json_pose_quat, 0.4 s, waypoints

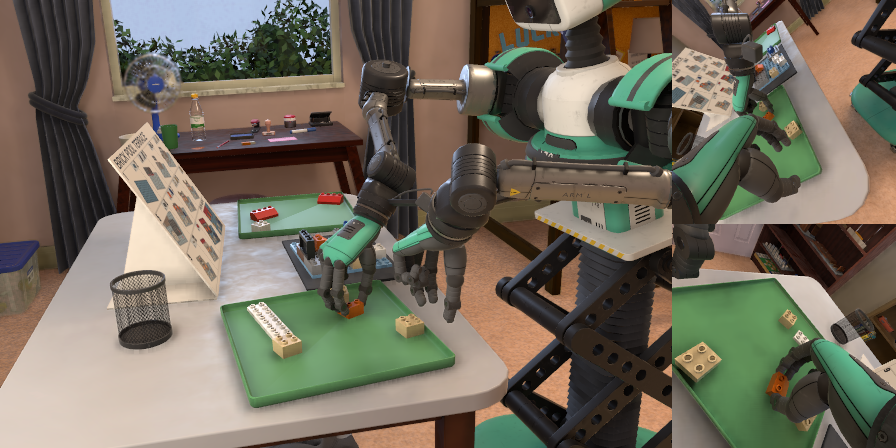R 553 75 27, 0 -1 -100, 94 35 0, 25, tips 15 27 124, 24 67 125, 6 67 125, -10 40 63, -21 39 57. L 489 261 95, -1 1 -100, -7 100 1, 43, tips 15 -18 124, 24 -76 126, 6 -76 125, -10 -40 66, -21 -39 60. Base. Camera 830 966 459, -26 -92 -30, -96 29 -4
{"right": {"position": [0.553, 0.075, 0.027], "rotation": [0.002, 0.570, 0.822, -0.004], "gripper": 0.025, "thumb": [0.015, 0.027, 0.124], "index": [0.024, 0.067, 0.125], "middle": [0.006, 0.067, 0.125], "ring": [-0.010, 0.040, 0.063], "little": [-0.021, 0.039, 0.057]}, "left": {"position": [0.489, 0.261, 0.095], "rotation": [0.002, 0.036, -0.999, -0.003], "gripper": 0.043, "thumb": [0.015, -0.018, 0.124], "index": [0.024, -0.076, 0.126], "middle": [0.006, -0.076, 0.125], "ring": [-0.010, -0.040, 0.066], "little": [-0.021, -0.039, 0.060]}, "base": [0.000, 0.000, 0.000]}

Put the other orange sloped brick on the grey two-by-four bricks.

{"right": {"position": [0.551, 0.054, 0.060], "rotation": [0.003, 0.653, 0.757, -0.002], "gripper": 0.010, "thumb": [0.019, 0.061, 0.110], "index": [0.021, 0.048, 0.119], "middle": [0.005, 0.050, 0.117], "ring": [-0.010, 0.040, 0.060], "little": [-0.021, 0.040, 0.054]}, "left": {"position": [0.489, 0.260, 0.095], "rotation": [0.002, 0.036, -0.999, -0.002]}}
